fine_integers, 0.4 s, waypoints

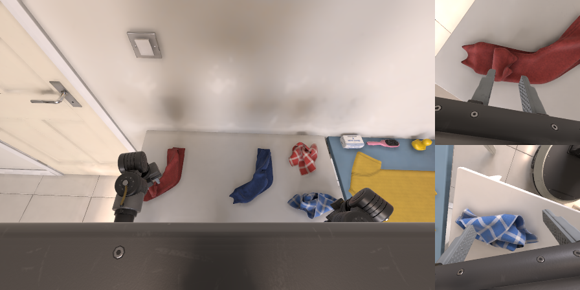R 235 -421 862, 0 0 -100, -51 86 0, 110. L 377 276 831, 0 0 -100, 50 -86 0, 40. Base. Head 0 60. Camera 116 0 1608, 50 0 -87, 0 -100 0
23516,-42134,86242,-8317,30272,-31,11000,37749,27603,83091,-30307,-8191,52,3981,0,0,0,-5,10463

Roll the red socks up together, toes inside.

23548,-42119,86239,-8319,30275,-31,11000,37509,27999,83055,-30342,-8185,-23,3981,-2,1,1,2,10461
